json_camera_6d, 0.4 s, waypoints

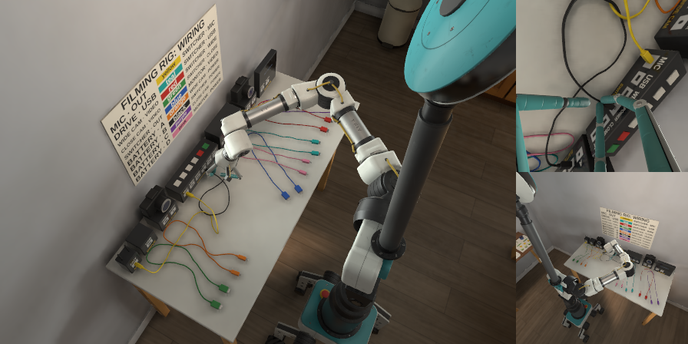R -180 3 1555, -40 33 86, -83 -53 -18, 15, tips 0 -29 167, 6 0 199, -6 -2 199. Base. Camera 1367, 0 -53 -85
{"arm": {"position": [-0.180, 0.003, 1.555], "rotation": [-0.397, 0.779, -0.486, -0.826, -0.534, -0.181], "gripper": 0.015, "thumb": [0.000, -0.029, 0.167], "index": [0.006, 0.000, 0.199], "middle": [-0.006, -0.002, 0.199]}, "base": [0.000, 0.000, 0.000]}

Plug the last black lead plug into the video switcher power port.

{"arm": {"position": [-0.187, 0.000, 1.557], "rotation": [-0.397, 0.779, -0.486, -0.825, -0.535, -0.184], "gripper": 0.028, "thumb": [0.000, -0.029, 0.167], "index": [-0.016, -0.003, 0.190], "middle": [0.016, -0.003, 0.190]}, "base": [0.000, 0.000, 0.000]}
